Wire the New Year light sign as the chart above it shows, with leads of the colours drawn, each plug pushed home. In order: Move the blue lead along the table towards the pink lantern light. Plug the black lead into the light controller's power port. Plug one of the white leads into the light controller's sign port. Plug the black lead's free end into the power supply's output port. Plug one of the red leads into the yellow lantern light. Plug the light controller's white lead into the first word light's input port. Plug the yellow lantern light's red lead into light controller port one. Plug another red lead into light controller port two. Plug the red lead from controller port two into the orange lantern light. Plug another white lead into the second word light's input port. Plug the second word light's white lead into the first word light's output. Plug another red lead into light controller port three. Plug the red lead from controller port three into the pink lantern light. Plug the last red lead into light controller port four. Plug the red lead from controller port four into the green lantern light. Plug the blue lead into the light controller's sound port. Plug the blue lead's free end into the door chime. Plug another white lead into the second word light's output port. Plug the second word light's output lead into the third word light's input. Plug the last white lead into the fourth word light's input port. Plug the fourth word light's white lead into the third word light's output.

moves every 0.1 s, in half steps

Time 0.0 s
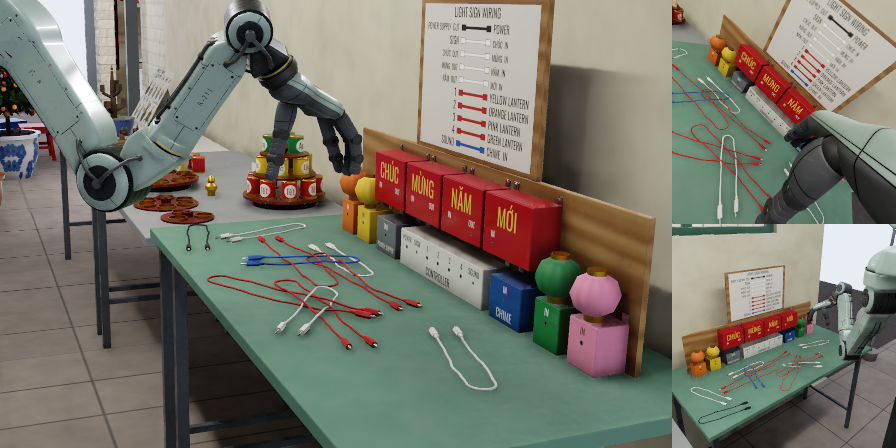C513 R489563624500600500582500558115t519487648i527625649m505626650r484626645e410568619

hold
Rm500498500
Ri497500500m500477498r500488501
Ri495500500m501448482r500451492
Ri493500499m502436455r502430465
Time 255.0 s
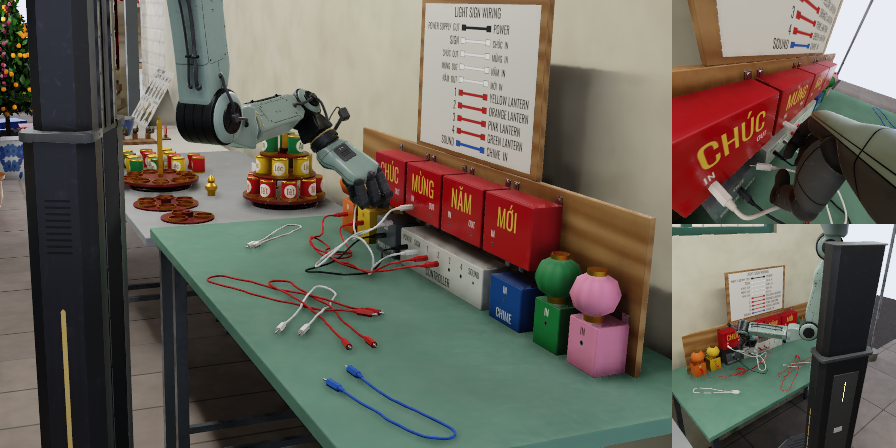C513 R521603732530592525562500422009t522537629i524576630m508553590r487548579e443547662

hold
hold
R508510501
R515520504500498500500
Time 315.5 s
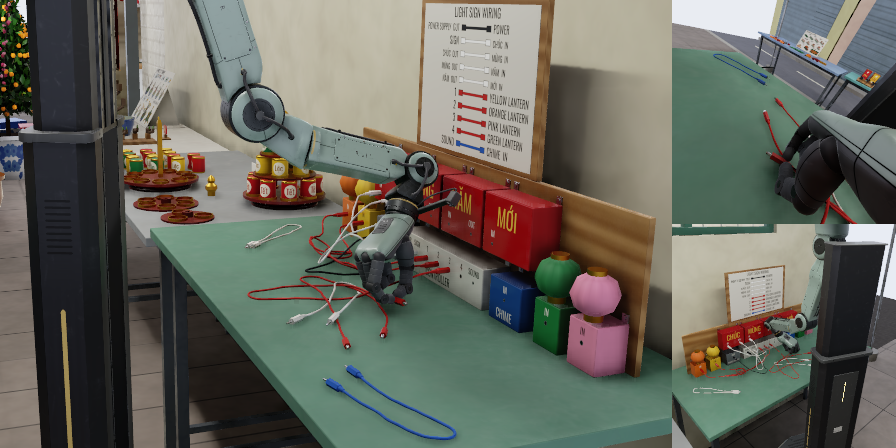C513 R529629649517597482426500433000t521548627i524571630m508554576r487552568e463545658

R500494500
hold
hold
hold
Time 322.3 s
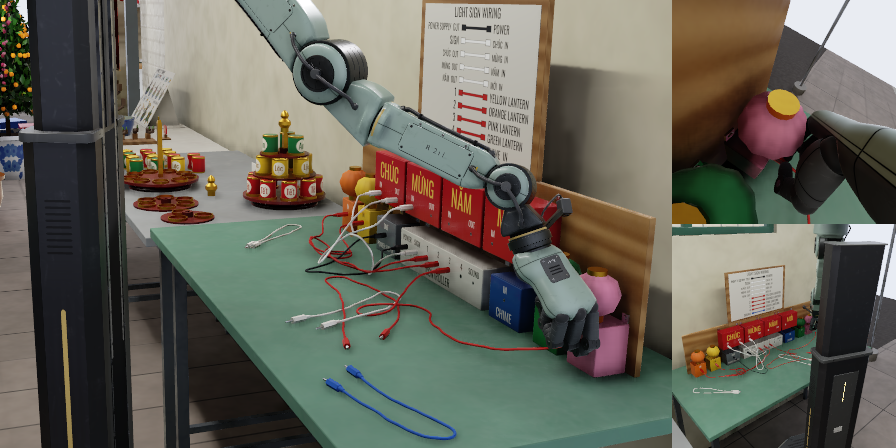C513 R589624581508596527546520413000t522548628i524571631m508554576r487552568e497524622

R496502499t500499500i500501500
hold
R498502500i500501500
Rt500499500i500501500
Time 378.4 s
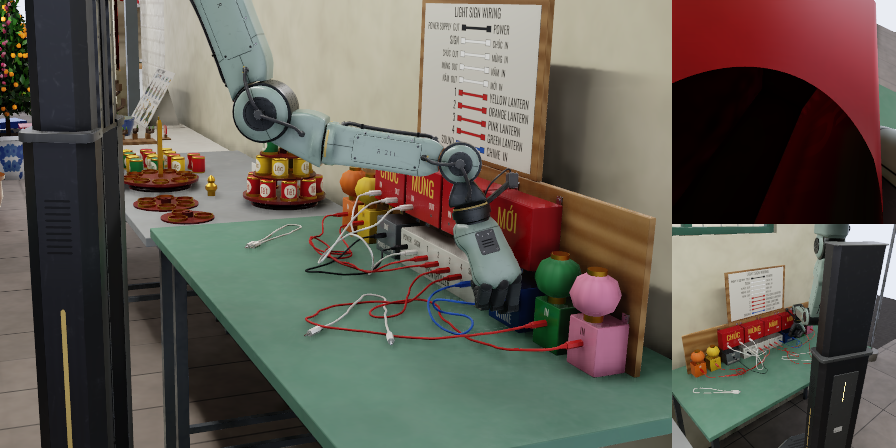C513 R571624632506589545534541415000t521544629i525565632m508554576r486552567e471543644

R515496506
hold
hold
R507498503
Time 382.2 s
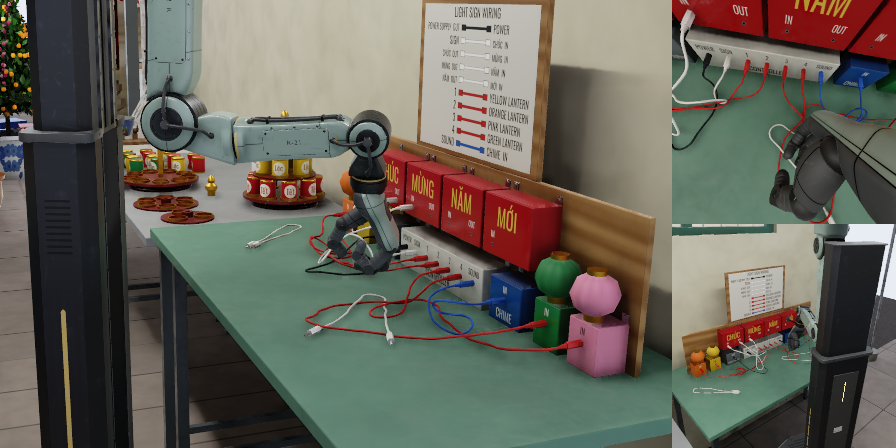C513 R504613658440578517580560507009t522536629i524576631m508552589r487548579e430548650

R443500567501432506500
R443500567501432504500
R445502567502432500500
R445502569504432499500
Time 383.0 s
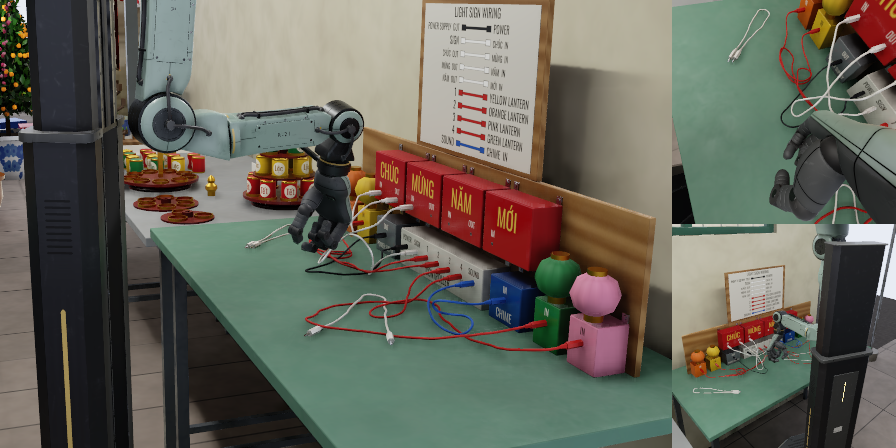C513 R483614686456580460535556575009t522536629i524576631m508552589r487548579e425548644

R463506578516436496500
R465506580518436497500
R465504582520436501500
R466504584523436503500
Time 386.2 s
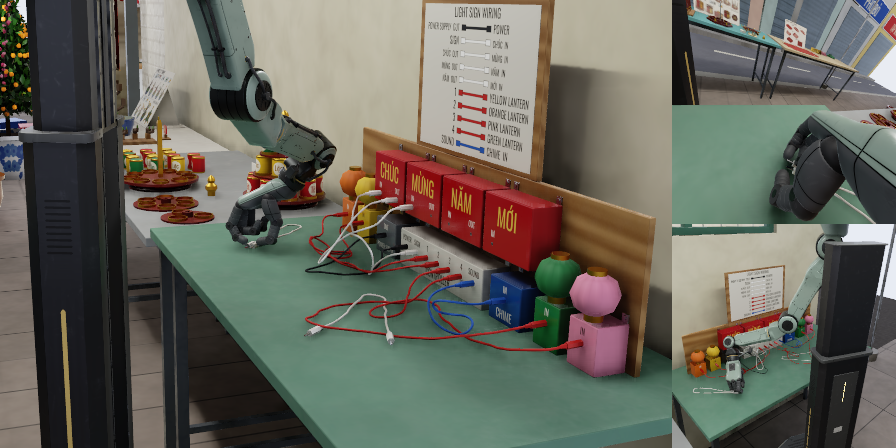C513 R454632749491597478407500537009t522536629i523576631m508552589r487548579e455540686

R499524490
R503514508
R507504521
R510500527
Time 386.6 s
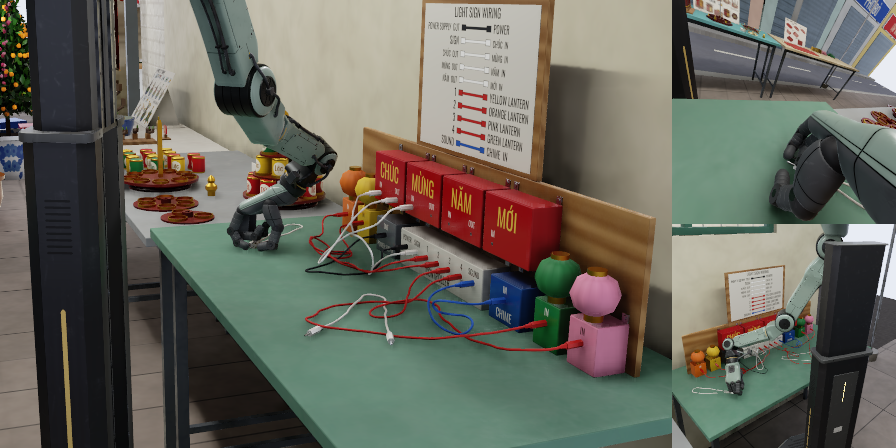C513 R455634751491597478407500537009t522536629i524576631m508552589r487548579e457538689

R510500527
R510500527
R510500527
R512500527
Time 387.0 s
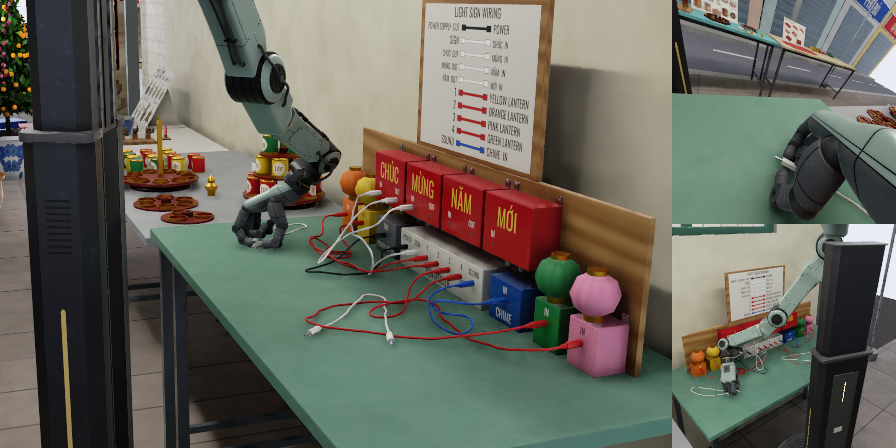C513 R457634757491597478407500537008t523537629i524576631m508552589r487548579e461533698

R509500523
R502500516
R495500507
R494500501t499500500
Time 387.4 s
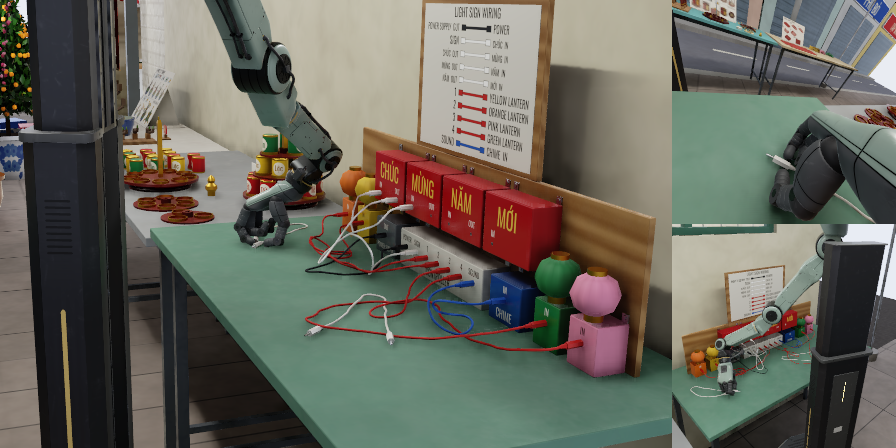C513 R457634760491597478407500537009t522536629i523576631m508552589r487548579e463528704

hold
R500502500
hold
hold
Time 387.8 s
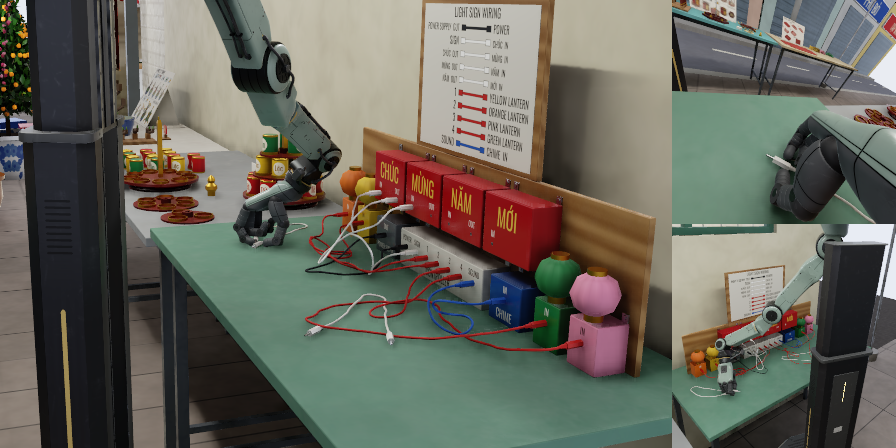C513 R457634760491597478407500537008t522537628i524576631m508552589r487548579e463528704

hold
Ri500498500
R500502500t500504500i500495500
hold
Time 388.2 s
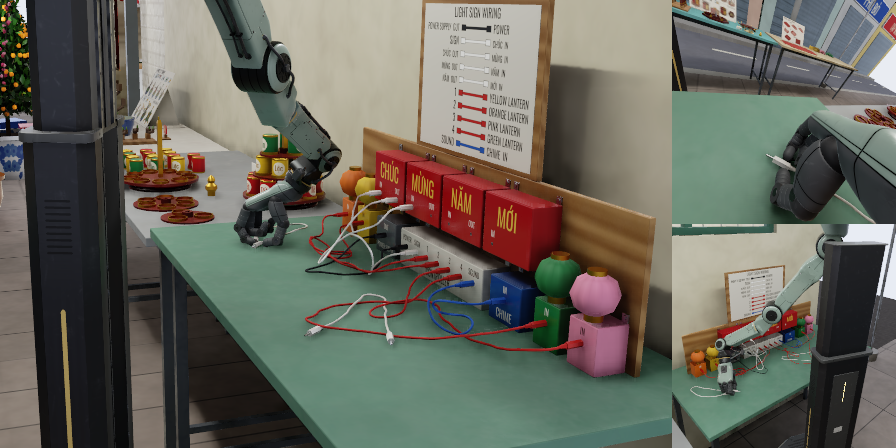C513 R457634760491597478407500537005t522539628i524573631m508552589r487548579e463528704

Ri500495500
Ri500495500
R500502498i501495500
Rt500502501i501495500
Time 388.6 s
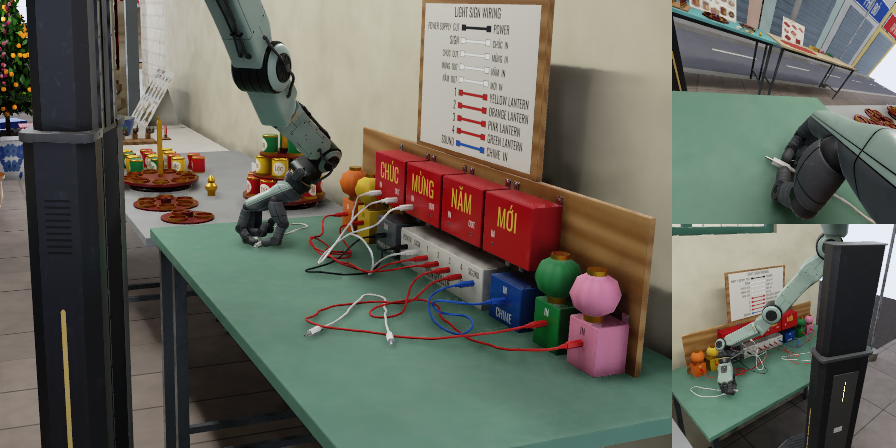C513 R457634760491597478407500537000t522541628i525568631m508552589r487548579e463528704

Rt500499501i500499500
Rt500502499i500498498m500500499r500501499
Rt500504499i500496498m500500498r500501498
hold
Rm500500498r500500498
hold
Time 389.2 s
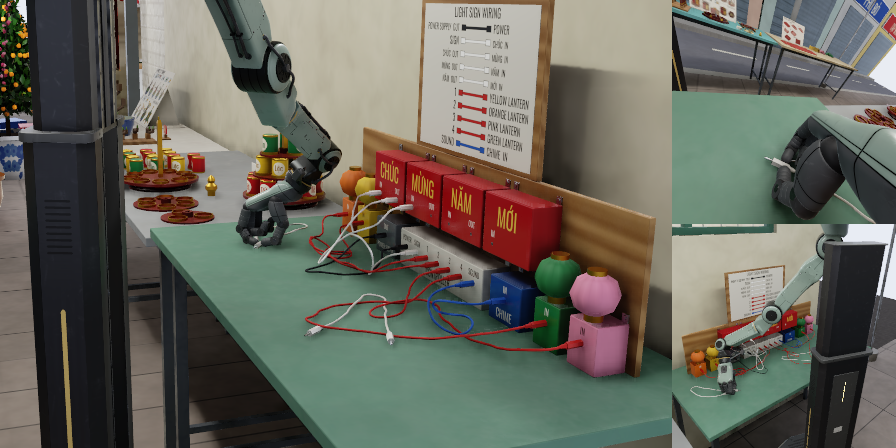C513 R457634760491597478407500537000t522542628i525567631m508552587r487549578e463528704

Rt501503499
hold
R501500494500504498500
R502496486501508496500
R501492482503510495500
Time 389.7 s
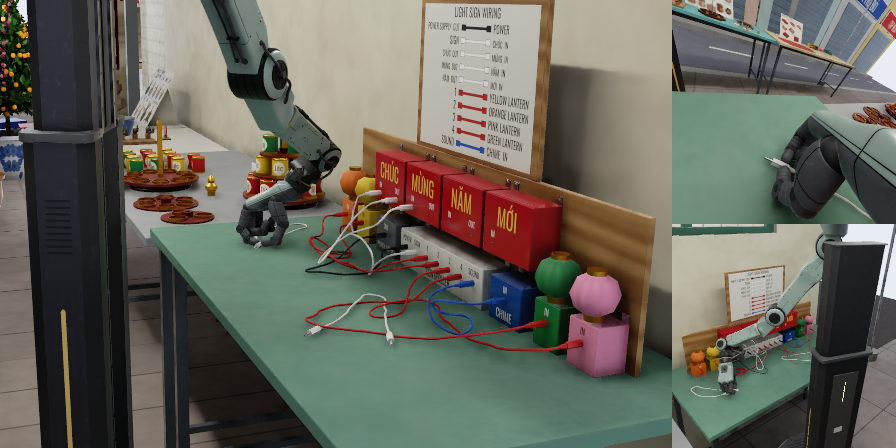C513 R458634759492597479408501540000t522542628i525566630m508552586r487549576e461532698

R503490481503512495500
R503490477505516495500t501504498i501496498m500500499r500500499
R504488475505520493500t501505498
R504486473505522491500t500506498i501495498m500500498
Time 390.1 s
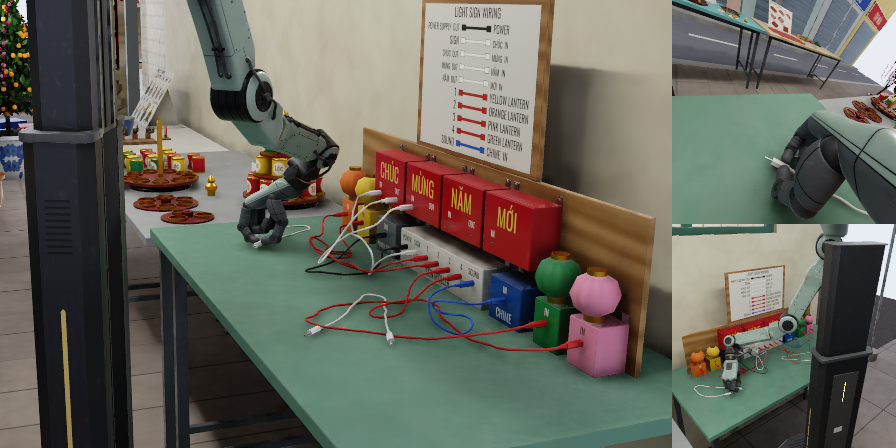C513 R458632754494598483414503550000t523542628i525566630m508552585r487549576e454541683

R506484469506526489500r500500499
R507484465506530487500t500507498i501493497
R509482464506532487500t500507497i501492496r500500499
R509484466506534485500t501508496m500500499
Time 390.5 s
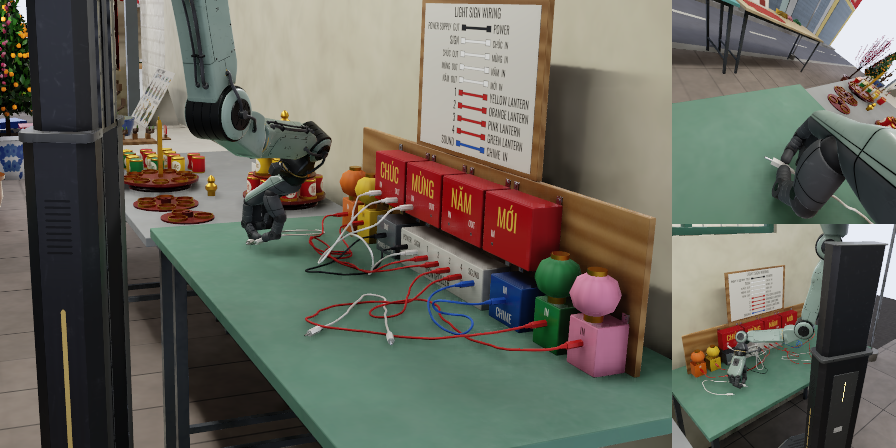C513 R460628748500599488427508568000t522543629i525566631m508552584r487549575e445547665

R509486466504534485500t501509496i502491495r500501499
R509486466502534486500
R511486468502534484500t501510495i502490494m500500499r500501499
R511488468502534484500
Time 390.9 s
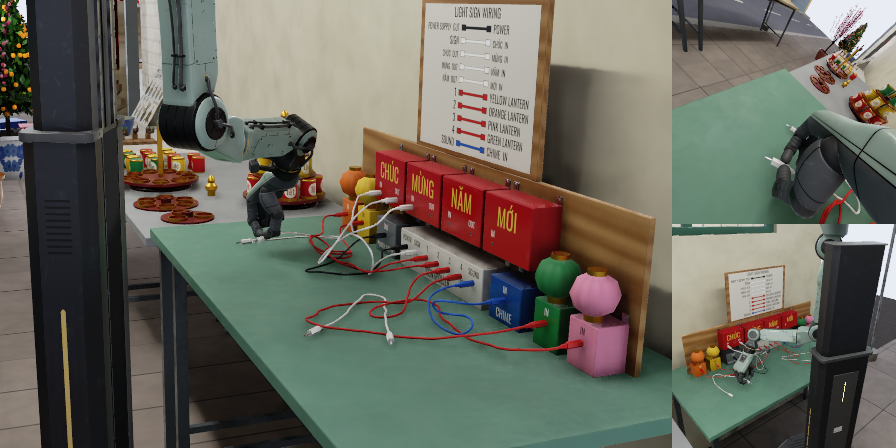C513 R463624740508599490449513585000t523543629i525566631m508552583r487550574e437548649

R514488470500534484500t501511495i502488493m500500499r500500499
R514490470498534486500
R514490472498534486500t502512494i503487492m500501499r500500499
R514490472496536486500
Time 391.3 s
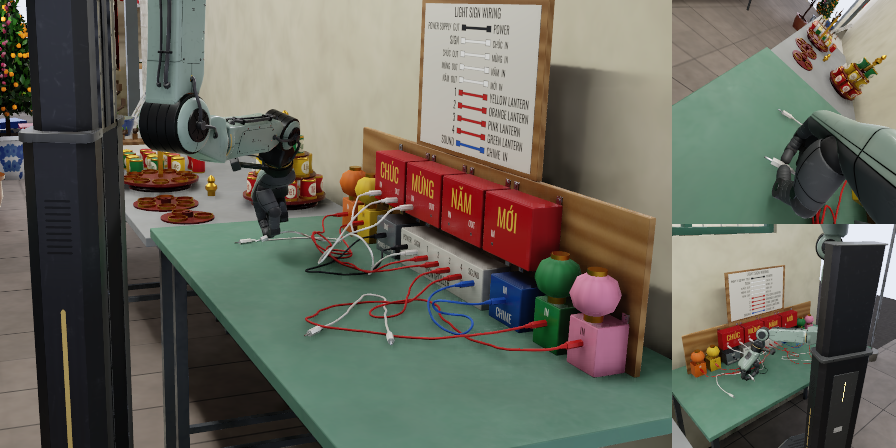C513 R466622733515598486475518595000t522543629i525566631m509553582r487550573e431548638

R514490470496536486500t502513493m500500498r499500499
R514490470494534489500t501514493i503486491
R514490472495536491500
R514490472495536491500t502515492i503485490r500500499
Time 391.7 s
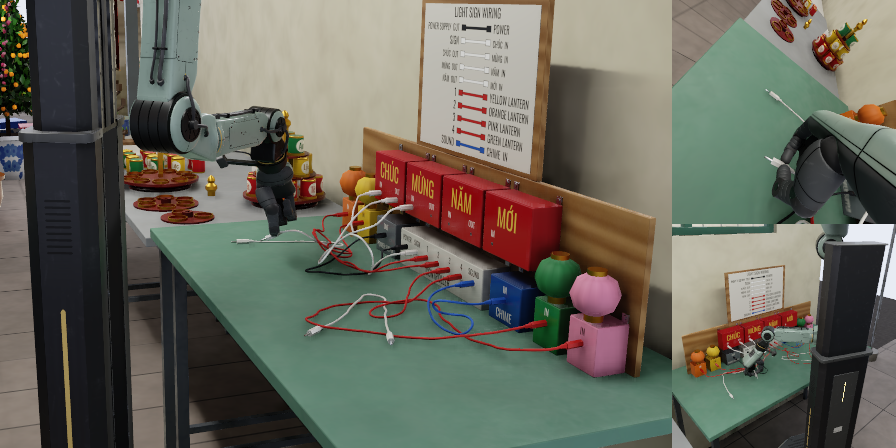C513 R470619727518596478504522597000t523544629i525566631m509553580r486550572e429547632

R514492470493536491500
R512492470493536493500t502516491i503484489m500501499r500501498
R514490472493536495500
R514490472493536495500i503483489m500501499
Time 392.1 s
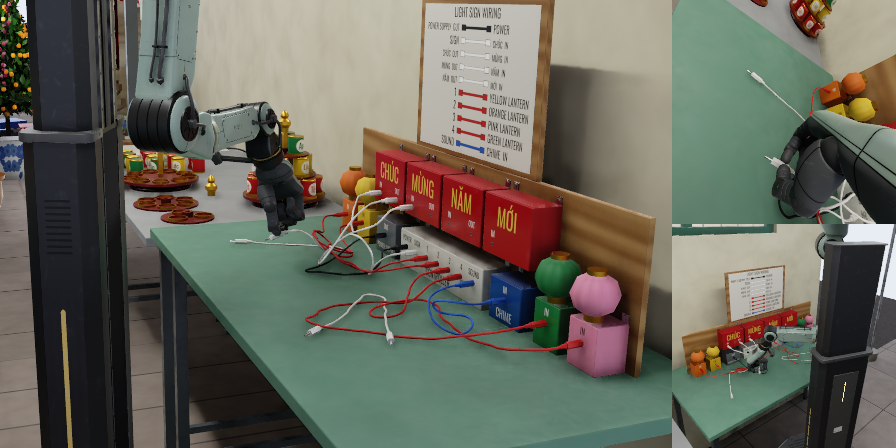C513 R473617720515594468531526591000t523544629i525566631m509553579r486551570e429546629

R514490472493536497500t502517490i504482488m500500499
R516490471493536497500
R518490473496538499500t502518490m500500499r500500499
R519488475496538499500t502519489i504481487m500500499
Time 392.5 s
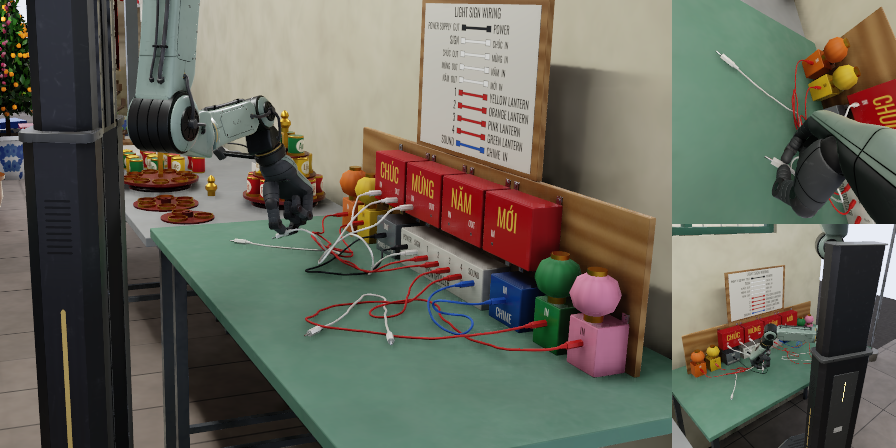C513 R476615713506592462556528578000t523544629i525566631m509554578r486551570e429546628

R519488475496536501500
R519488475498536500500t503520489i505480486m500500499
R521488477498538500500t502519490i504481487m500500499r500501499
R523488476498538502500t502516491i504483489m500501498
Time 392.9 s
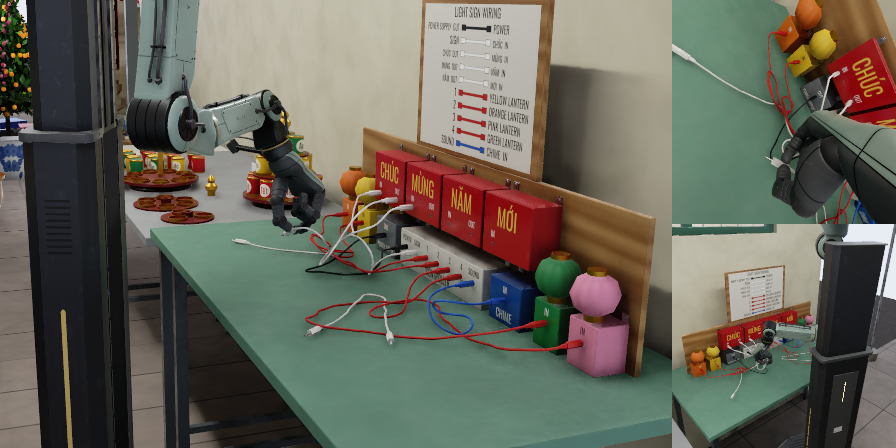C513 R480612707494592461576529558000t523544629i525566632m509554577r486551569e428546630

R523488478500536502500t502518490i504481487r500501499
R523488480502536500500t503520488i505479485
R523488480502538500500i505480486r500500499
R523488480502538502500t502515492i504484489m500500499
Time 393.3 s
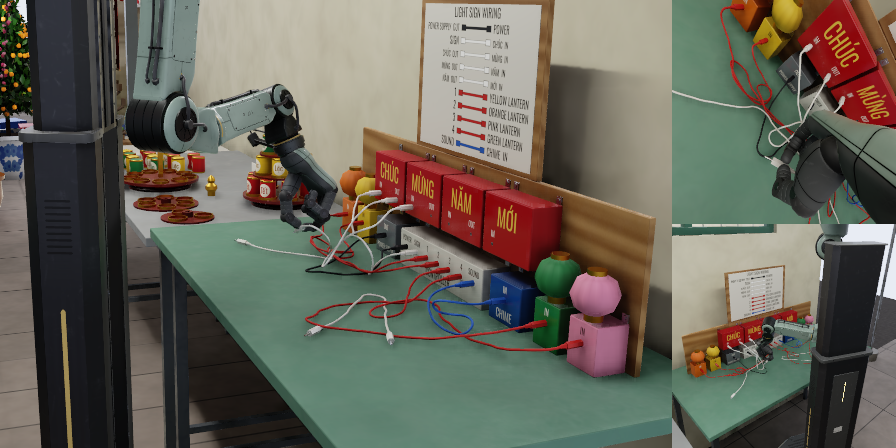C513 R484610703482592466589530535000t523544629i525566632m509555576r486552568e428547633

R524488482504536501500t501511494i503487492m500500498r500501498
R524488482506536499500t501510495i503488493m500500499
R524488482506536499500r501500500
R524488482506536499500i501489493m500500501r500499501
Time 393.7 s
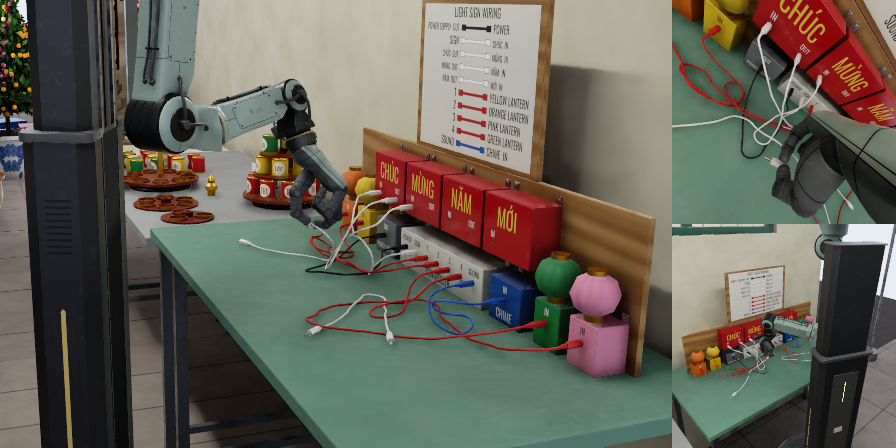C513 R489607699473594477595529510000t523543629i529565632m509555574r486553566e427547635

R526488484506536497500
R524488482506536497500
R524488482508536497500
R524488482507536495500
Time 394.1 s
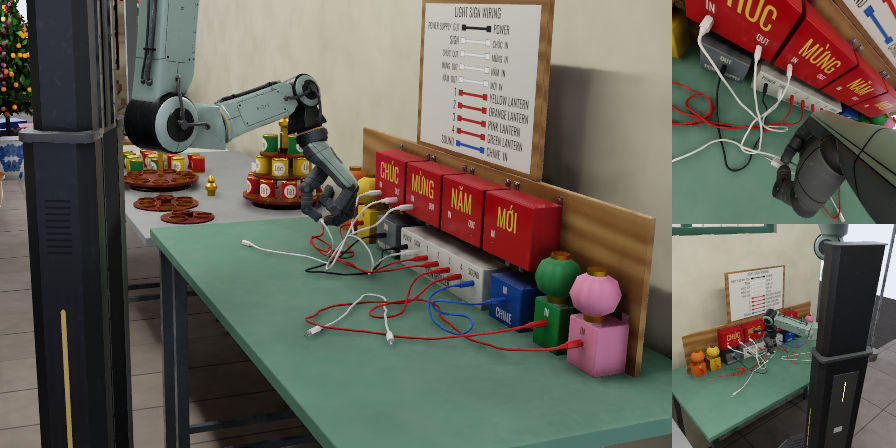C513 R494605696470595491595528485000t522543629i525565632m509555575r486552567e426547637

R524488482507536493500
R526490484507536493500
R526490484509534493500
R526490486509534493500
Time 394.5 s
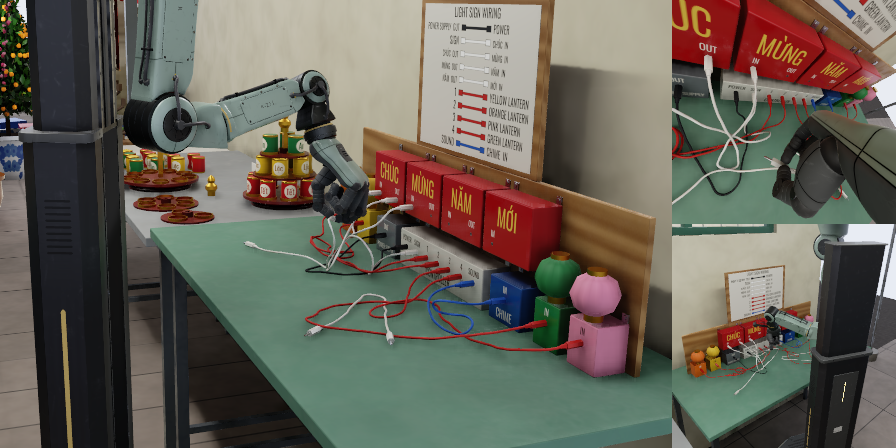C513 R500602693474596505588526461000t522543629i525565632m509555575r486552567e426547638

R527492488507536493500
R529492490507536491500
R531494491506536489500t502512494i503487492
R533494493506536489500t502515492i503485490
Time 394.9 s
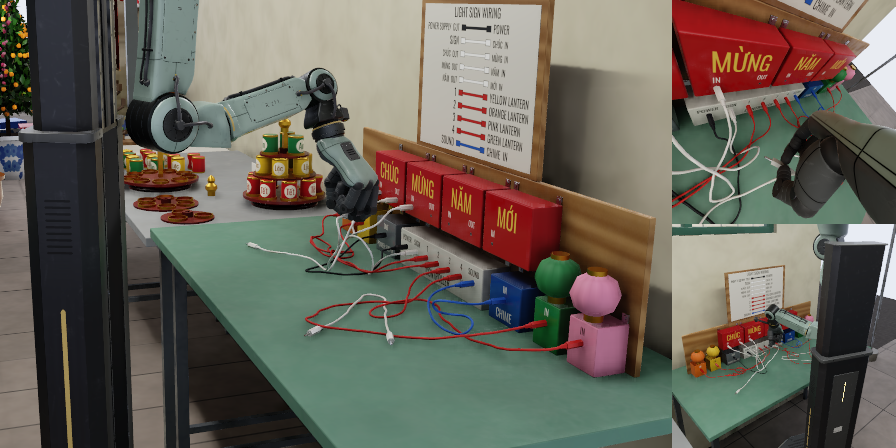C513 R507601691484597517576523439000t522543629i525565632m509555575r486552567e427548640

R534496495504534489500t502512494i503487492
R534498499504534489500t502514492i503485490
R535500503504534487500t503517491i504483489
R537500505504534487500t503519489i504482487
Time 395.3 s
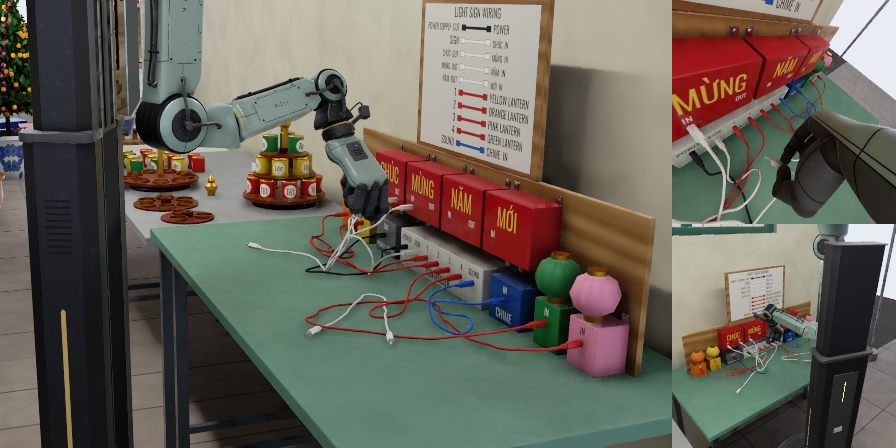C513 R515600691497597524559521422000t522543629i525565632m509555575r486552567e430548643

R539502506504536485500t503521488i504480485
R544502508502534486500t504521487i505479484
R554504508501526490500
R560504509501516494500t503520489i504480486
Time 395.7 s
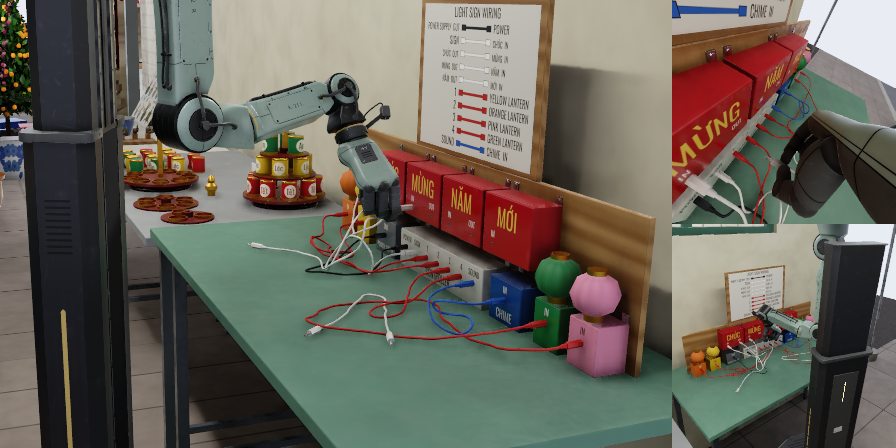C513 R526601693513596525540518410000t522544629i525565632m509555575r486552567e437548649

R541502506499508496500t503520488
Rt504521487i505479484
Rt503520489i504480486
Rt503516491i504484489m500500499r500501499
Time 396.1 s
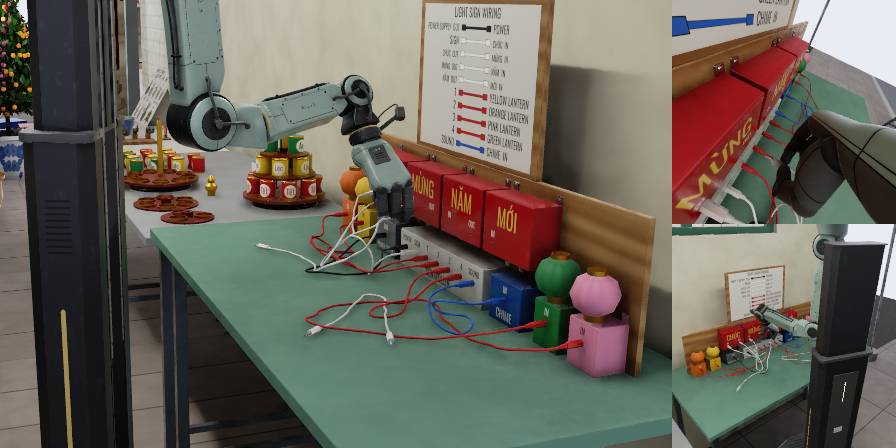C513 R531601694515596524537517409000t522544629i525565632m509555575r486552567e441548652

Rt502511494i503488492
Rt502510495i502489493
hold
Rm500500501r500499501
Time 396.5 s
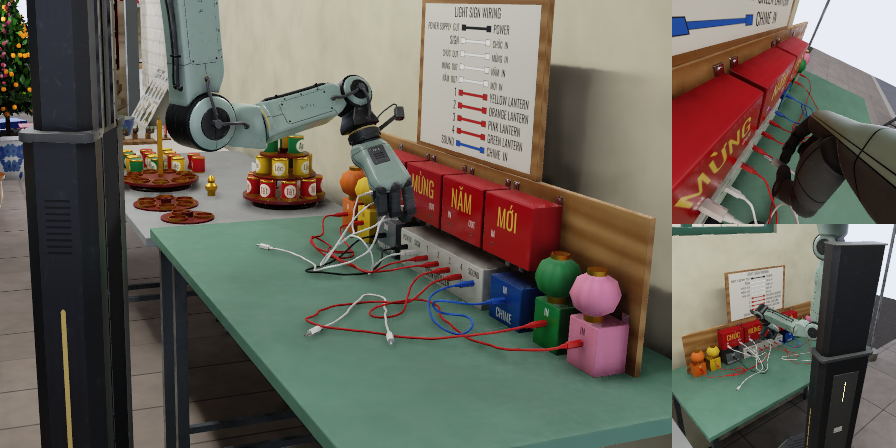C513 R531601694515596524538517409000t522543629i524565632m509555574r486553566e441548652

R508500501
R529502504
R535502505
R521502503
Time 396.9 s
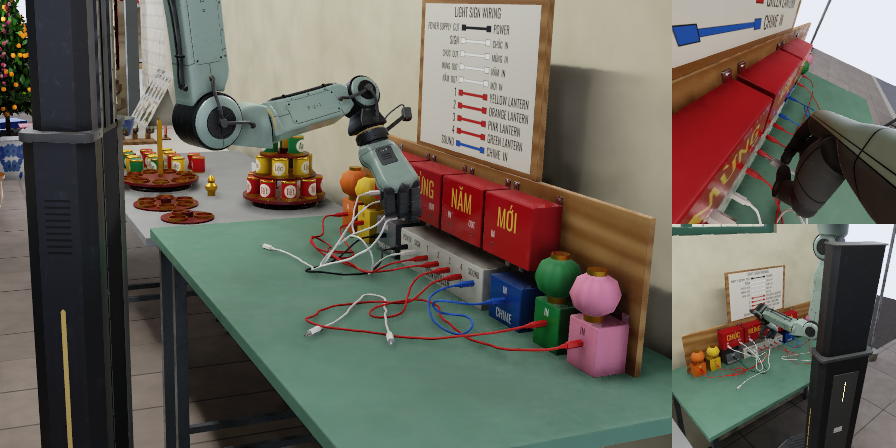C513 R536601694515596524538517409000t522543629i525565632m509555575r486552567e444548655

hold
hold
hold
hold
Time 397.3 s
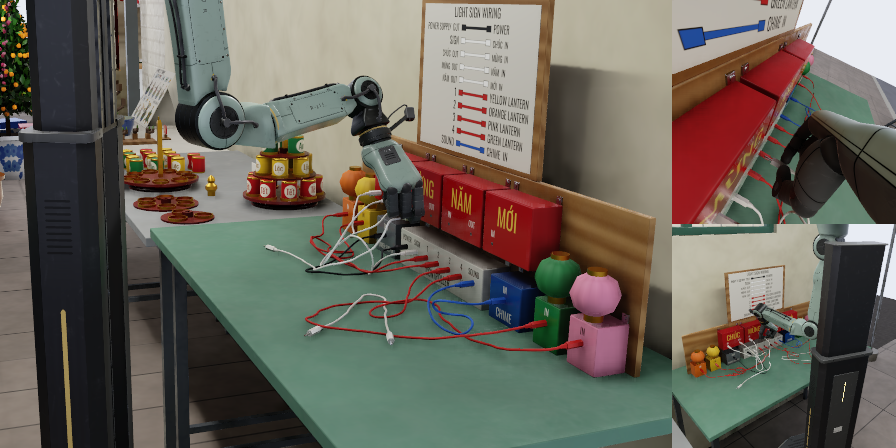C513 R537601694515596524538517409000t522543629i525565632m509555575r486552567e444548655

hold
hold
hold
R510502503502504500500
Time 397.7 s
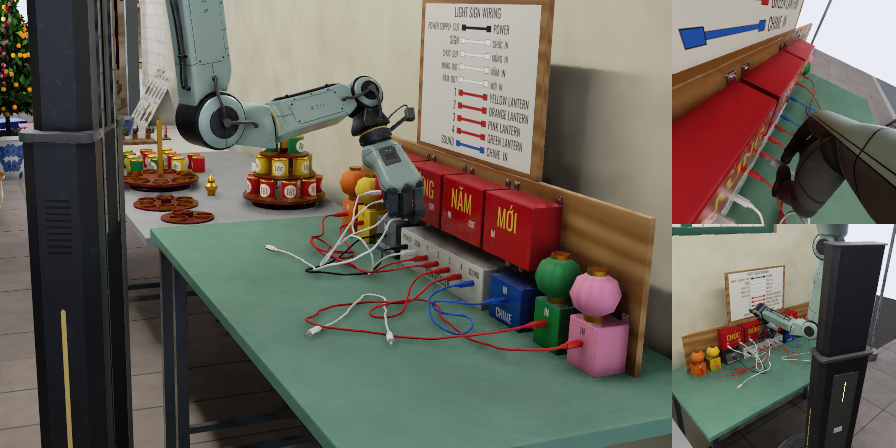C513 R537602694515596524538517409000t522543629i525565632m509555575r486552567e444548655

R521502507502506498500
R519502507
R513500506
R507500503
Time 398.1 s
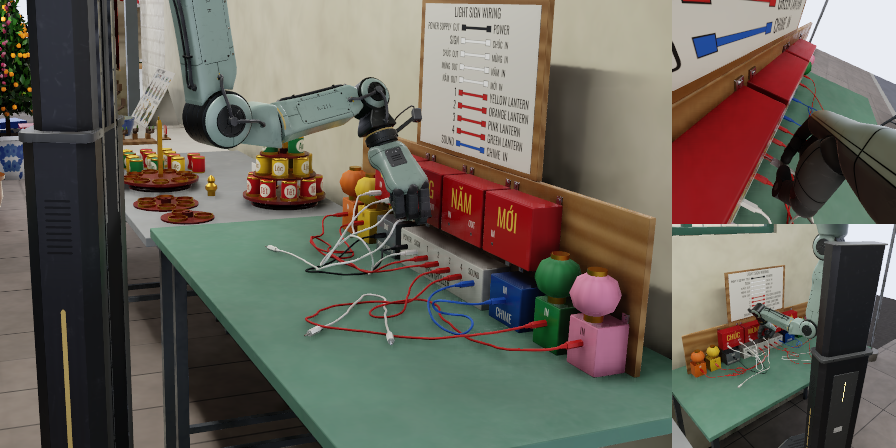C513 R540602696516596524535517408000t522543629i525565632m509555575r486552567e447548657

R507498503
Rt503512494i503487492
Rt503514492i503485490
Rt504517491i504484489
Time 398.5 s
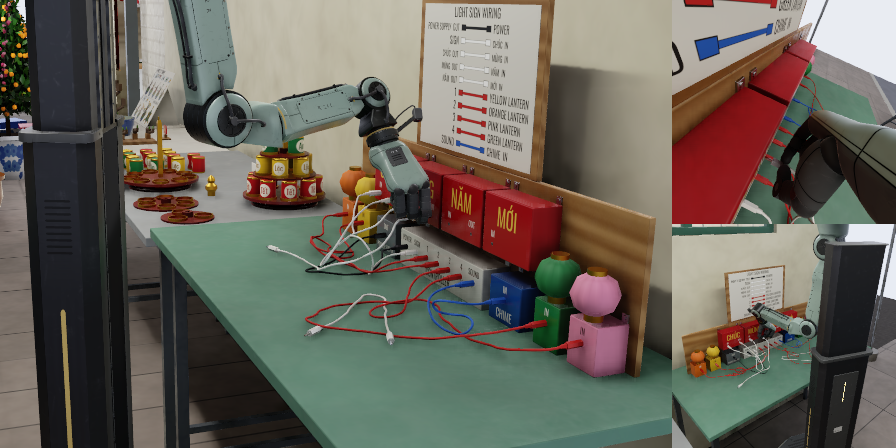C513 R541602696516596524535517408000t522543629i525565632m509555575r486552567e448547657

Rt504519489i504482487
R504498501t504521488i504479485
R498498500i505479485
R492500497
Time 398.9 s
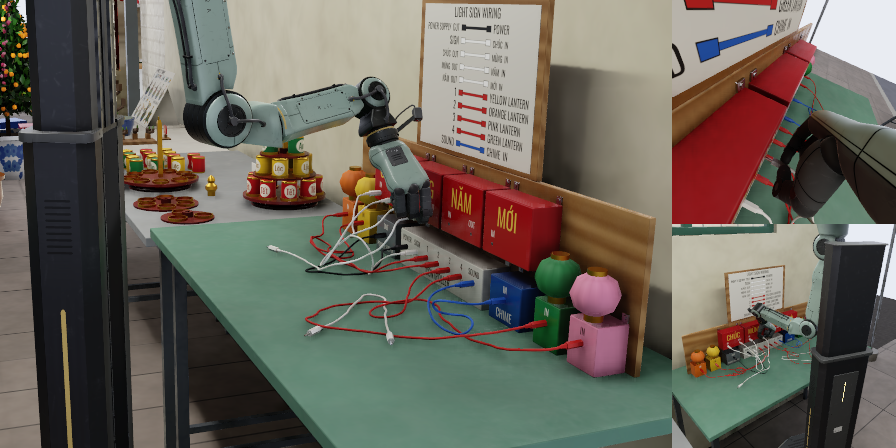C513 R541602696517596524535517408000t522544629i525565632m509555575r486552567e448548657

R491502495t504520489i504480486
Rt503516491i503484489m500500499r500501499
Rt503511494i503488492
Rt502510495i502489493
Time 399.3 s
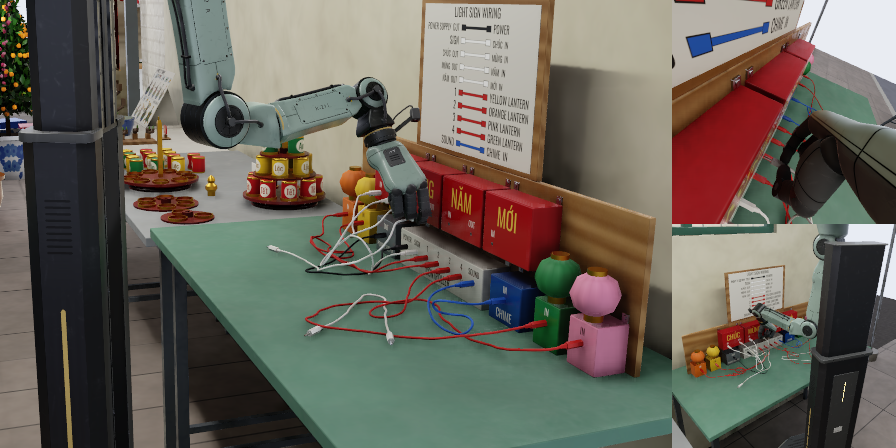C513 R539602695517596524535517408000t523543629i528565632m509555574r486552566e447548657

hold
Rm500500501r500499501
hold
hold
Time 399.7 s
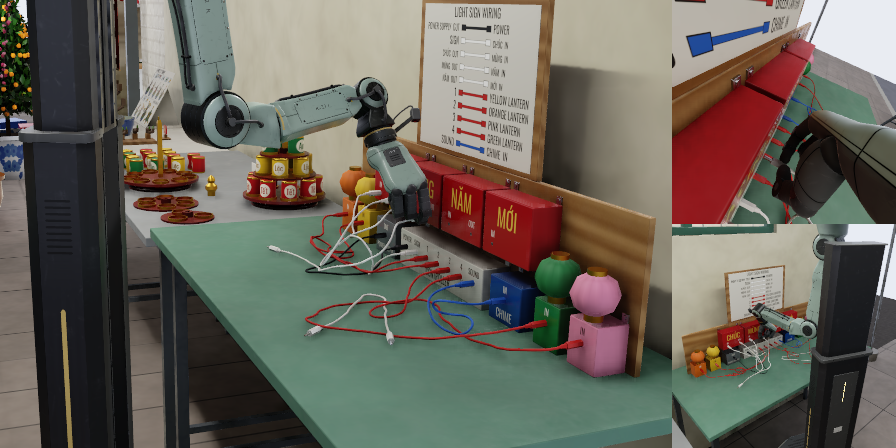C513 R540602695517596524535517408000t522543629i526565631m509555575r486552567e447548657

hold
hold
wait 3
R500500500500498502500
R502502500500494502500
